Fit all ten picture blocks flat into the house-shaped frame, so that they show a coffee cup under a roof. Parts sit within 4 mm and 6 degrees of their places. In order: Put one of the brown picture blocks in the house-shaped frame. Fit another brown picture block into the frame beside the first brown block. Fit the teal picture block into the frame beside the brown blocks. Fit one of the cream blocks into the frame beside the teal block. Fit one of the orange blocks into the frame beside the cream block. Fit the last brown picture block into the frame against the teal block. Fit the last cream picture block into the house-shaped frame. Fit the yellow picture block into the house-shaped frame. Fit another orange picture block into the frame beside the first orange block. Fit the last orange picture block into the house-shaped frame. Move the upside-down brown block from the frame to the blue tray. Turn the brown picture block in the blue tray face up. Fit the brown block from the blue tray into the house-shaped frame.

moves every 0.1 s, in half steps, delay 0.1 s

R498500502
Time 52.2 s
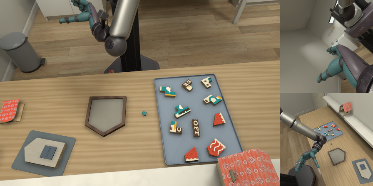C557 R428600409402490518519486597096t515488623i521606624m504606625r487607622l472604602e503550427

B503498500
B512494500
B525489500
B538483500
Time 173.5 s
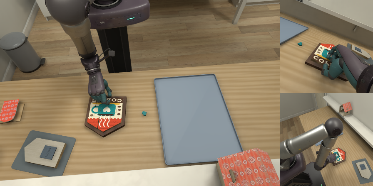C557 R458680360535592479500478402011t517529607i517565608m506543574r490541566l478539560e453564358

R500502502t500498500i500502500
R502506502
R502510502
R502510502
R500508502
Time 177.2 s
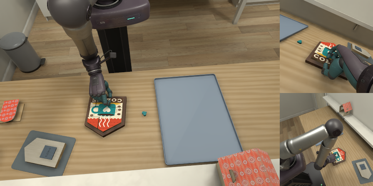C557 R458683360533592480499479402007t518531605i518563606m507544565r490542558l479541552e453566358

R498488500t500502500i500499500r500500501
Rt499499501i499501501m500498508r500498508l501498507
R500492502m500498508r500498508l501498507
Rt499498501m500500506
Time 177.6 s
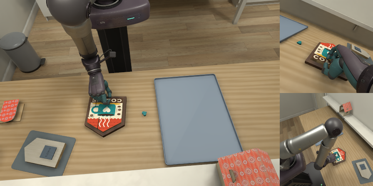C557 R458681360533592480499479402006t518532606i518561607m507544567r490541560l479540555e453565358

Rt500499500m500500502
Rm500501502
R500494502502500500500
R497478504510500500500
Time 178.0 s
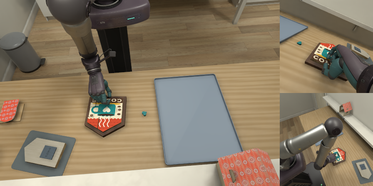C557 R458681360533592480499479402007t517531606i518563608m507543574r490540566l479539560e453564358

R497460506518500501500
R497448507528502503500
R497448507530502504500
R497462507524502503500
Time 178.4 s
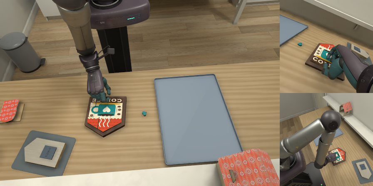C557 R458676361532594488499488401008t517531606i518563608m507544575r490540566l479539560e455555361

hold
hold
hold
hold
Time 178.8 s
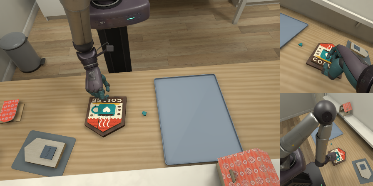C557 R457672362531595496499496400008t517531606i518563608m507544575r490540566l479539560e458544365

hold
Rt500500501i500501501
Rt501497505i499506508
Rt501483515i497520516
Rt501468517i498534515
Rt499465510i499533506
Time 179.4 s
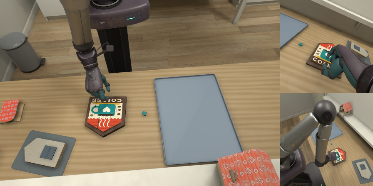C557 R457672362531595496499496400018t518525614i516572618m507544575r490540566l479539560e458544366

Rt498478502
Rt497489499i500507498
hold
Rt499497499
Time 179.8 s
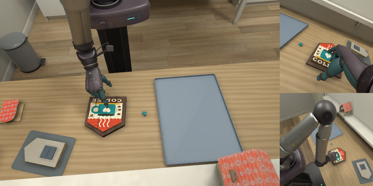C557 R457672362531595496499496400068t516491624i515605624m507544575r490540566l479539560e458544366

hold
hold
hold
Rt500506501i500494501
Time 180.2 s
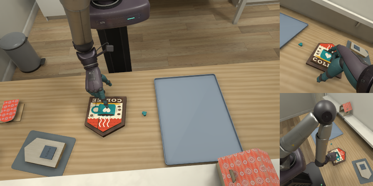C557 R457672362531595496499496400072t515488623i515605624m507544575r490540566l479539560e458544366

R500500502t500517502i500482502
Rt500516501
R500502500t499513500i500487500
R500502500t499511500i500489500
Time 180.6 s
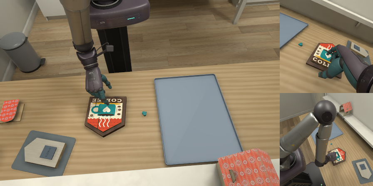C557 R457672362531595496499496400047t515504625i515588626m507544575r490540566l479539560e458544365

R500504500t500514500i500488500
Rt500513500i500488500
R500502502t500510500i500488500
R500502502t500509500i500488500
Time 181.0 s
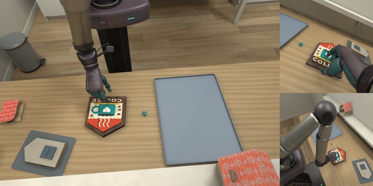C557 R457673361531595496499496400025t515519625i515574626m507544575r490540566l479539560e458545365

Rt500509500i500489500
R500502502t500510500i500494500
R500502502t500502499i500497499
R500502502t501505498i501492498m500500498r500500498l500500498
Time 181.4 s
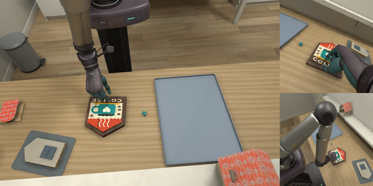C557 R457673362531595496499496400008t515530625i515562626m507544575r490540566l479539560e458545365

R498502502t500501500i500498500m499500500r499500500l500500499
R498502502t501506499i501496499m500500498r500500499l500500499
R498504502t501506499i501496499m500500497r500500497l500500497
Rt500499500i500501500m500500501r500500501l500500501
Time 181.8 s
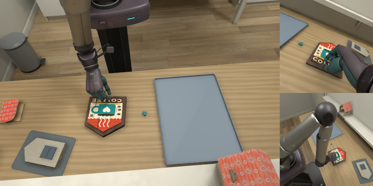C557 R457674362531595496499496400001t515534623i516557624m506544573r490540565l479539558e458546365

R500504502t500501500i500499500m500500501r500500501l500500501
Rt499498501i499502501m500500502r500500502l500500502
R500502502t500504499i500497499m500500498r500500499l501500499
R500502502t499498501i499504501m500500501r500500501l501500501
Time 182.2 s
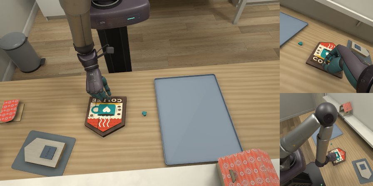C557 R457674361531595496499496400000t515535624i516557625m506544574r490540565l478539559e458547364

R500502502t500498501
R500502502l500500501
R500502502
R500502502
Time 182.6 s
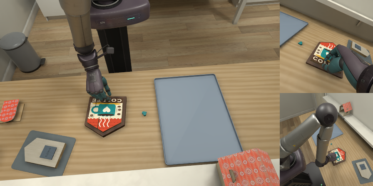C557 R457675362531595496499496400004t515533624i516560625m506544574r490540566l479539560e458547364

R500502502
R500502502
hold
hold
